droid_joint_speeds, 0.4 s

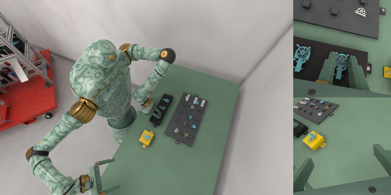R joints -51 55 73 123 144 -77 154, 350 -424 171, 58 60 -55, 69 -72 -5, 110. L joints 119 -2 -124 128 -159 94 109, 409 -3 51, 65 -5 -75, -7 -100 1, 23. Torso joints 275. Base. Camera 565 -361 916, -29 45 -85, 91 42 -8

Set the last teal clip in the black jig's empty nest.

[0.00, 0.00, 0.00, 0.00, 0.00, 0.00, 0.00, 0.00, -0.03, -0.02, -0.03, -0.02, -0.03, 0.00, 0.02, 1.00, 0.000, 0.000, 0.000, 0.000]
